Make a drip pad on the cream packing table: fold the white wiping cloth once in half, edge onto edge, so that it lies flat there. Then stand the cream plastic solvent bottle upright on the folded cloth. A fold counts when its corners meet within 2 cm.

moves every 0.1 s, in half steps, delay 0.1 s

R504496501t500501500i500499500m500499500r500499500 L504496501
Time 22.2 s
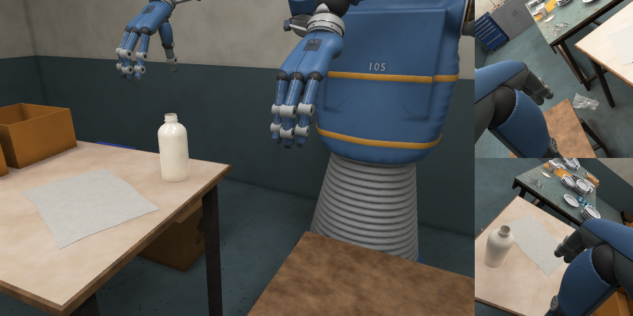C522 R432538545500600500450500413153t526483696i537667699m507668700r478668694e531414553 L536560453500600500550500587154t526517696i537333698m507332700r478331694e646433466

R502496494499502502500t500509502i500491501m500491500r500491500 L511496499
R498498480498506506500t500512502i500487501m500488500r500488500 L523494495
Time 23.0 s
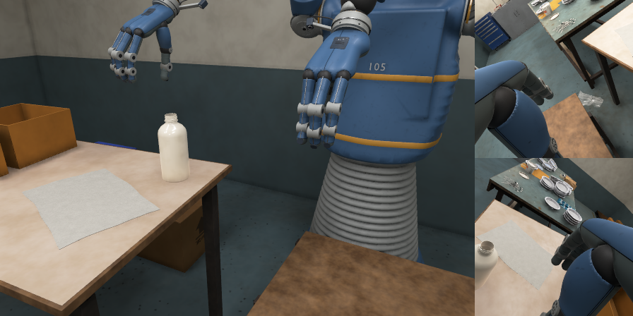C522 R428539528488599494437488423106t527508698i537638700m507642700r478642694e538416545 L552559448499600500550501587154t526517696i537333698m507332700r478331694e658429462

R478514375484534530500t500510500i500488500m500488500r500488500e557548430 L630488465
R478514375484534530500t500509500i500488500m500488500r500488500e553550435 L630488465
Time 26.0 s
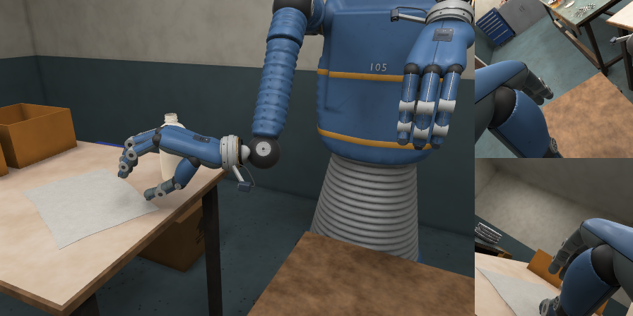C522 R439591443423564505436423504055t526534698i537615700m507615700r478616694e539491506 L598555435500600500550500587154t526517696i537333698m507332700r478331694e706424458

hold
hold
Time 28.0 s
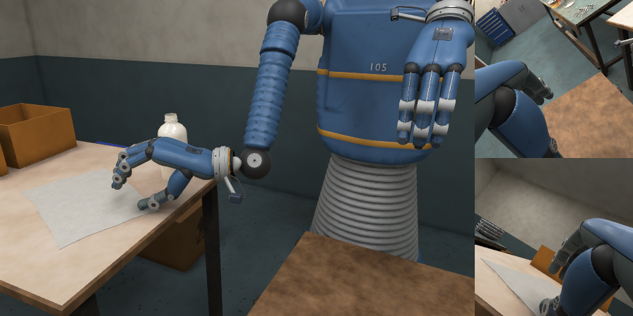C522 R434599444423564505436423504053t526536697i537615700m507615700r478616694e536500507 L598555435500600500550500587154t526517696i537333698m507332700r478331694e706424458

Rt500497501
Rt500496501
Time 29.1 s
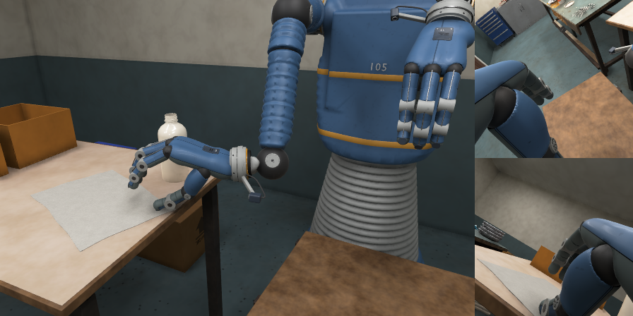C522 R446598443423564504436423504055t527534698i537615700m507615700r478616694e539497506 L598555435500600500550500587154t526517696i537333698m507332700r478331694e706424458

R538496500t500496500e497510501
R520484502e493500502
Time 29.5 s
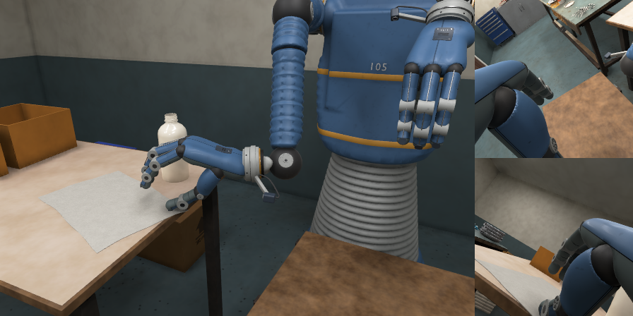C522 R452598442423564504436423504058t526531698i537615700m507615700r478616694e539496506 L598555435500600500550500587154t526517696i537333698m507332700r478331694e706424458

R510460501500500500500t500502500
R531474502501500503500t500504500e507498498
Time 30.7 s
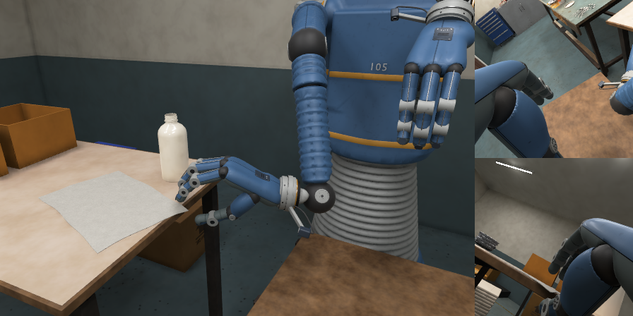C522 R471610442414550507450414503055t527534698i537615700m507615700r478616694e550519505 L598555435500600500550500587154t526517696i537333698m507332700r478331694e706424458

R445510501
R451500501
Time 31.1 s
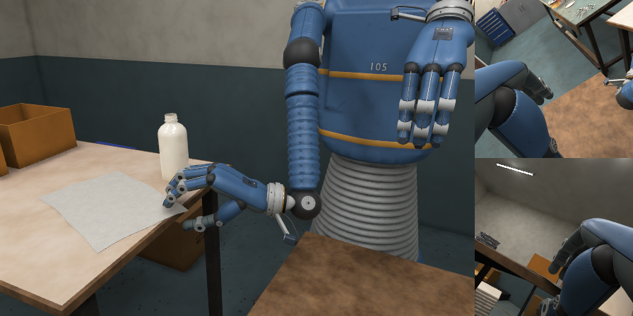C522 R463612441413550506450413503055t527534698i537615700m507615700r478616694e547525507 L598555435500600500550500587154t526517696i537333698m507332700r478331694e706424458

R492496504
hold
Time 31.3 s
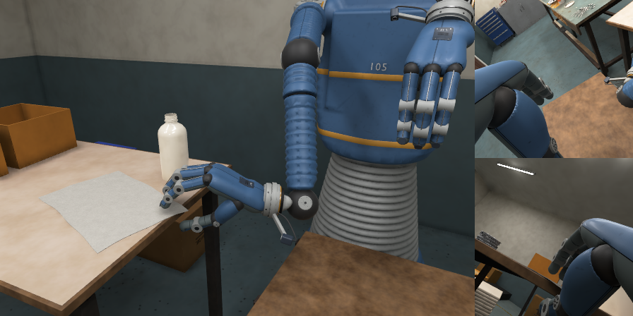C522 R462612441413550506450413502055t527534698i537615700m507615700r478616694e546525507 L598555435500600500550500587154t526517696i537333698m507332700r478331694e706424458

hold
hold
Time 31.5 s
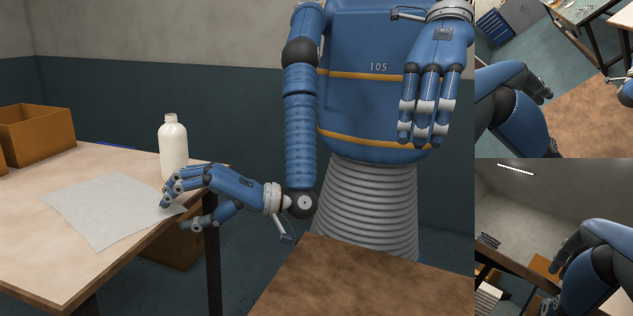C522 R462612441413550505450413502055t527534698i537615700m507615700r478616694e546525507 L598555435500600500550500587154t526517696i537333698m507332700r478331694e706424458

R503492503t500505500i500495500m500495500r500496500
R507488504498498499500t500506500r500495500
R509484503t500506500i500495500m500495500r500495500
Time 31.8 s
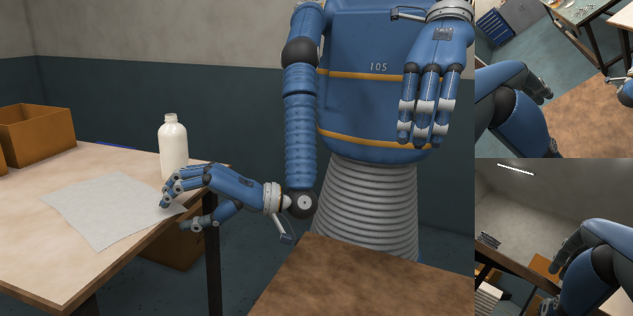C522 R462612441413550505450413502053t527535698i537614700m507614700r478615694e546525507 L598555435500600500550500587154t526517696i537333698m507332700r478331694e706424458

R509484503500498500500t500505500i500495500m500495500r500495500
R509484503500498500500t500505500i500495500m500495500r500495500
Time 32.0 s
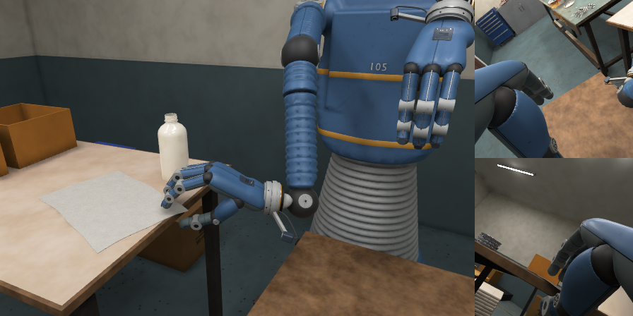C522 R462611441413550504450413503044t527540698i537610700m507610700r478612694e546523507 L598555435500600500550500587154t526517696i537333698m507332700r478331694e706424458

R509484503t500505500i500495500m500495500r500495500
R511484504500498500500t500505500i500495500m500495500r500495500
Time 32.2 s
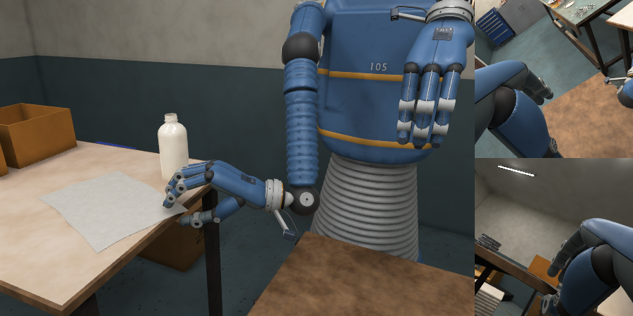C522 R463610441413550504450413502038t527543698i537607700m507607700r478608694e546521506 L598555435500600500550500587154t526517696i537333698m507332700r478331694e706424458

R509484505t499505500i500495500m500495500r500495500
R507488504t499505500i500494500m500494500r500495500
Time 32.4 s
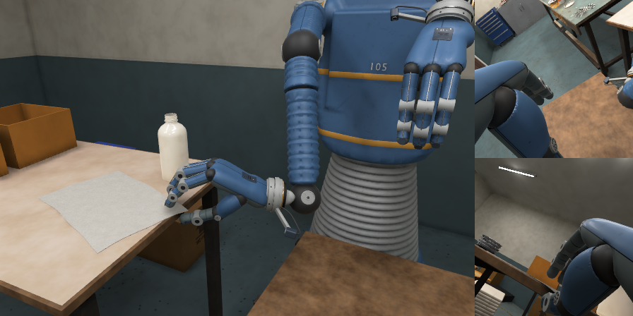C522 R464609441413550503450413502032t527546698i537604700m507604700r478605694e546520506 L598555435500600500550500587154t526517696i537333698m507332700r478331694e706424458

R503490503500500500500t500505500i500494500m500494500r500495500
Rt500506500i500494500m500494500r500495500
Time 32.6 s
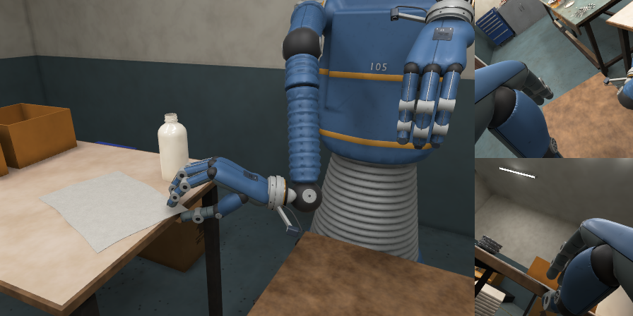C522 R465608441413550503450413501025t526549698i537600700m507600700r478602694e546518506 L598555435500600500550500587154t526517696i537333698m507332700r478331694e706424458

Rt500506500i500494500m500494500r500495500
Rt500506500i500494500m500494500r500495500
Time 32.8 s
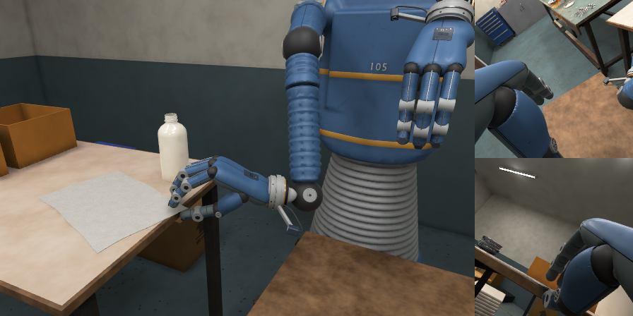C522 R465608441413550503450413501018t527552698i537596700m507596700r478599694e546518506 L598555435500600500550500587154t526517696i537333698m507332700r478331694e706424458

Rt500506500i500494500m500494500r500495500
Rt500506500i500494500m500494500r500495500
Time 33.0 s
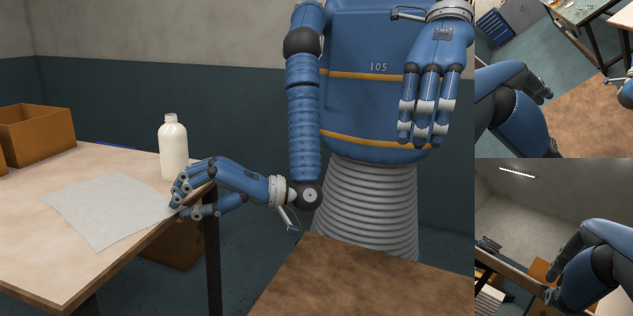C522 R465608441413550503450413501011t527555699i537592700m507592700r478595694e546518506 L598555435500600500550500587154t526517696i537333698m507332700r478331694e706424458

Rt500507499i500494499m500494499r500495500
Rt500508499i500493500m500494500r500495500
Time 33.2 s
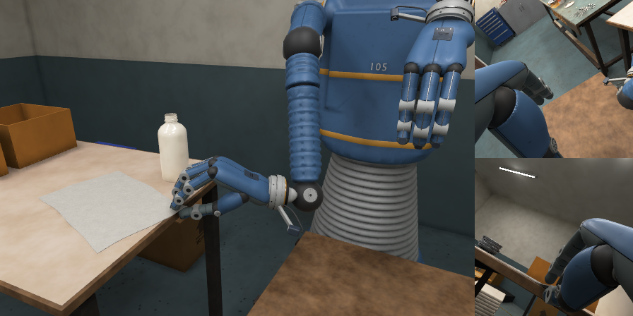C522 R465608441413550503450413501005t527558699i537589700m507589700r478592694e546518506 L598555435500600500550500587154t526517696i537333698m507332700r478331694e706424458

Rt499508499i500494500m500495500r500495500
Rt499508499i500495500m500495500r500495500
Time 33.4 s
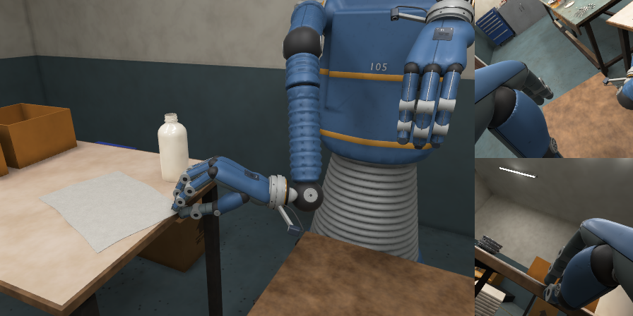C522 R465608441414550503450413501000t527560699i537585700m507585700r478589694e546518506 L598555435500600500550500587154t526517696i537333698m507332700r478331694e706424458

Rt499509499r500495500
Rt500515495i500491497m500495498r500495500
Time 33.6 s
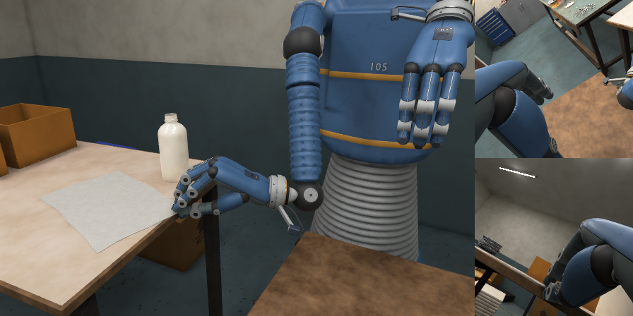C522 R465608441414550503450413502000t527560700i537584701m507583700r478586694e546518506 L598555435500600500550500587154t526517696i537333698m507332700r478331694e706424458

R496498505t502527491i499485494m501492496
Rt503535486i499480492m501489494
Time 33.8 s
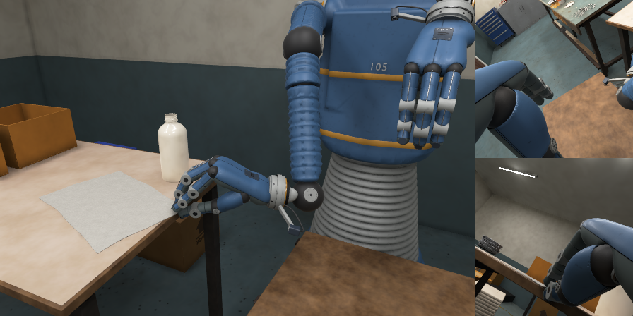C522 R465608441414550503450414502000t527561700i537583701m507583701r478583694e546518506 L598555435500600500550500587154t526517696i537333698m507332700r478331694e706424458

Rm501489495
hold
Rt502534487i498482493
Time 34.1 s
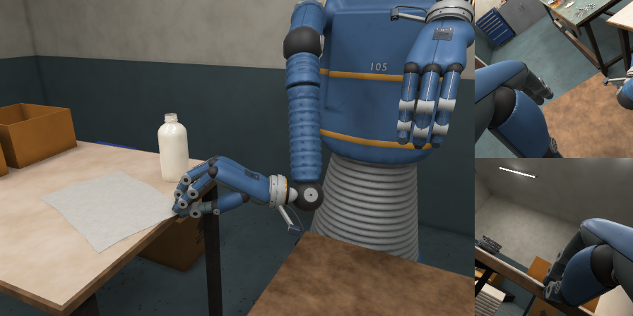C522 R465608441414550503450413501000t528562699i538582700m507582701r478581694e546518506 L598555435500600500550500587154t526517696i537333698m507332700r478331694e705424458

R494496504
R488492504499500496500
R480486504500500487500
R467474504499502479500
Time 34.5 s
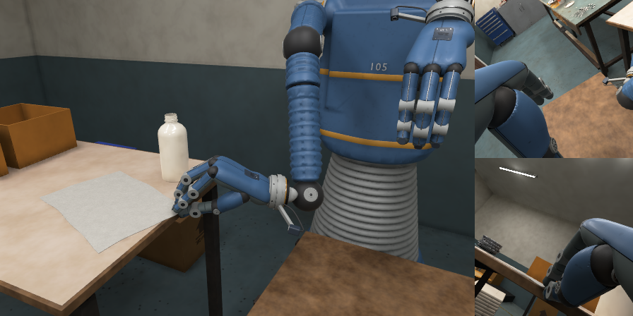C522 R465608441414550503450414501000t528561700i538582700m507582701r478581694e546517506 L598555435500600500550500587154t526517696i537333698m507332700r478331694e705424458

R456464505497502470500
R446456505497504465500t502534487m501491495
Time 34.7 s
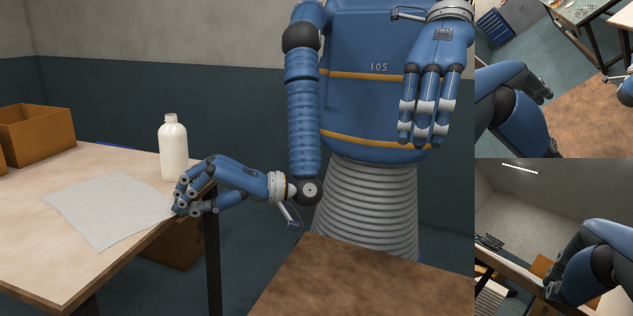C522 R465607441416555503445416501000t528561700i538581700m507581700r478581694e545512505 L598555435500600500550500587154t526517696i537333698m507332700r478331694e706424458

R437450507497504463500t502529489i498486494m500495497 L499496504
R430446508497504463500t501526491i498489495m500497498
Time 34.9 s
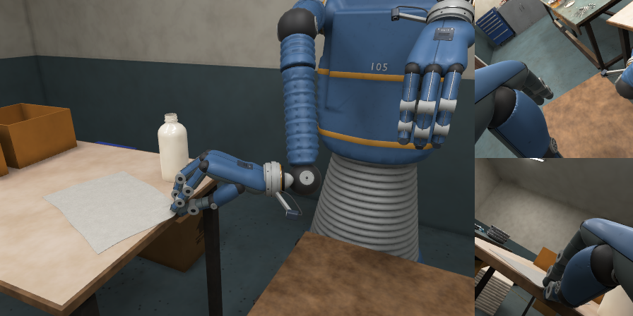C522 R464606440423563502437423502000t528561700i538580700m507578699r478581694e541503505 L598555435500600500550500587154t526517696i537333698m507332700r478331694e706424458

R422444512497504463500t501523493i499493498m500499500
R418442513499504466500t501523494i500499500m500502501
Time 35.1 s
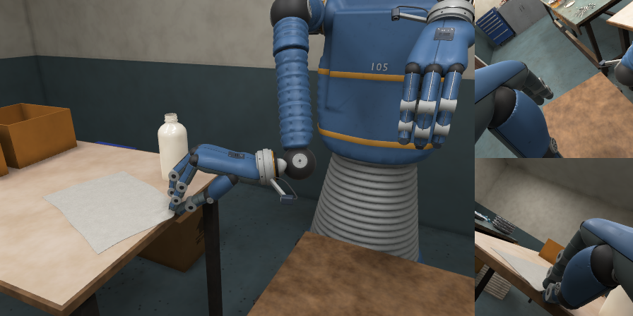C522 R461604440431572502428431503000t527555701i537575698m507575697r478581694e536494507 L598555435500600500550500587154t526517696i537333698m507332700r478331694e706424458

R416444512499502466500t500523495i500504502m500504502
R410450512499502466500m500503501
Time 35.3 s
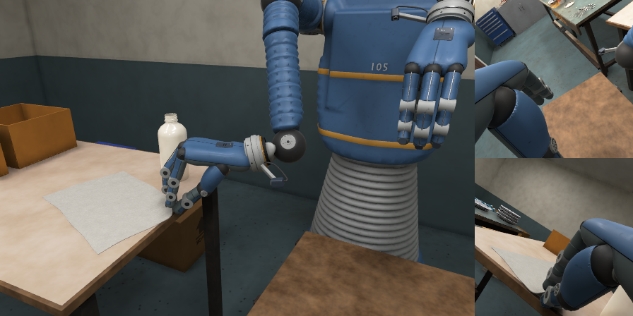C522 R458601440440580502420440505003t528545703i537573697m507576698r478581694e529485510 L598555435500600500550500587154t526517696i537333698m507332700r478331694e705424458

R434474503499498460500t500512496i499498499 L501498503
R427478497495498463500t501512496 L506498500
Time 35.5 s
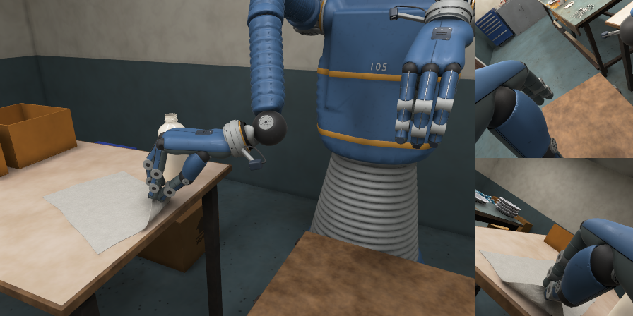C522 R449597442448585503415448506000t527563700i537580700m507579699r478581694e521478515 L596555436500600500550500586154t526517696i537333698m507332700r478331694e705424458

R417482496495498463500t501513496i500495498m500498499 L509498499
R405490500495500463500t501514496i500494498
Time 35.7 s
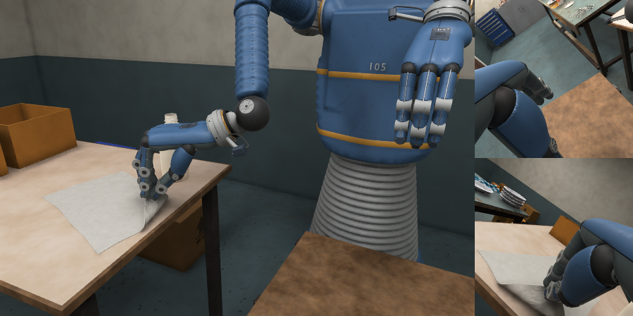C522 R444596442457590503410457506000t526562699i537581700m507579699r478581694e515474520 L597555435500600500550500587154t526517696i537333698m507332700r478331694e705424458

R395494505495502463500t501515496
R387496517494508468500t501515495i499493497 L499496504
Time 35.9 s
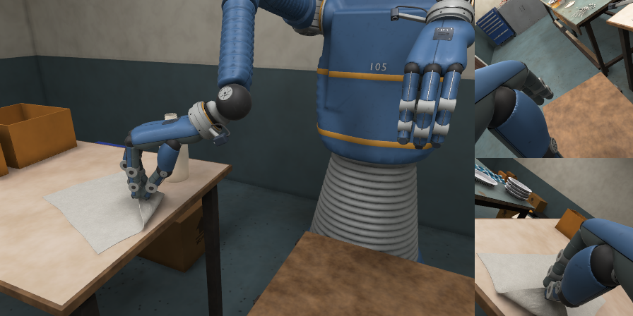C522 R438595441467594503406467506000t526563699i537581700m507580699r478581694e508474524 L598555435500600500550500587154t526517696i537333698m507332700r478331694e706424458

R382498531490516478500t501516495i499492497m500497499 L497496503
R387498543489526490500
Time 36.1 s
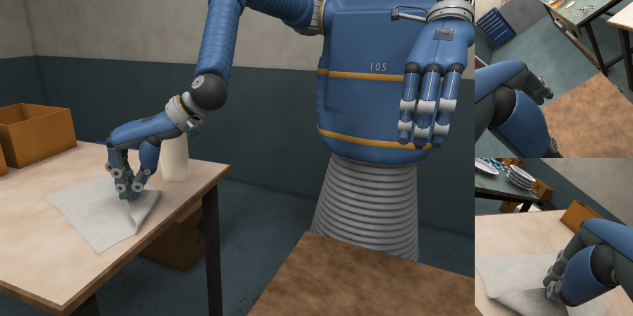C522 R430595441477597503403477507000t526564699i537581700m507580699r478581694e502476528 L598555435500600500550500587154t526517696i537333698m507332700r478331694e706424458

R397496550488534498500t502517495i499491497 L501498503
R415494554491538503500t502517494i499490496m501496498
